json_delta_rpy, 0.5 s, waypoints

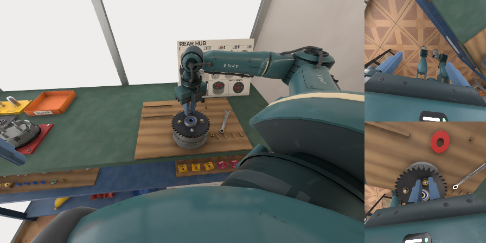R 399 -327 115, 0 0 -100, -8 -100 0, 18. L 377 177 261, 0 0 -100, 0 -100 0, 110. Base. Head -38 47. Camera 92 -49 490, 54 -42 -73, -61 -79 0

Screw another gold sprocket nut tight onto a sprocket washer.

{"right": {"position": {"x": 0.0, "y": -0.2, "z": 0.1}, "rotation": {"roll": 0.0, "pitch": 0.0, "yaw": -5.5}, "grip": 0.00}, "base": {"forward": -0.2, "left": 0.0, "turn_left": 0.0}, "head": {"pan": 0.2, "tilt": 0.0}}
